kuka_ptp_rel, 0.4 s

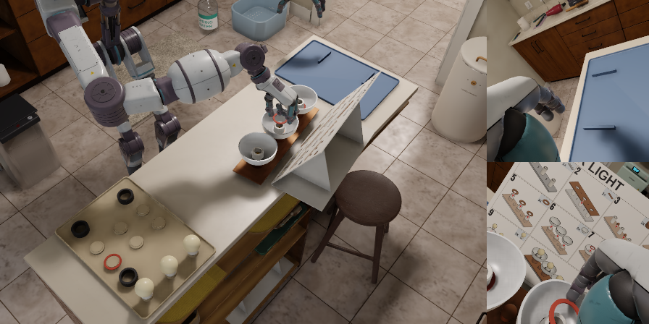R joints 98 11 -81 91 47 -75 57, 736 225 130, -1 0 -100, 91 41 -1, 30, tips 21 23 153, 22 92 155, 9 54 90. L joints 119 119 -95 137 55 -77 66, 383 613 195, 0 0 -100, -71 -71 0, 119, tips 22 22 148, 30 -138 149, 6 -138 150. Torso joints 491. Camera 1558 -551 1267, -50 38 -78, 60 80 0

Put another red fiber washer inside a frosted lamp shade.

R: PTP_REL {A1 -0.33, A2 -0.07, A3 -0.17, A4 -0.29, A5 -0.31, A6 0.34, A7 -0.05}
R: GRIP(27.6)
L: PTP_REL {A1 0.00, A2 -0.08, A3 -0.01, A4 -0.07, A5 0.00, A6 0.00, A7 0.01}
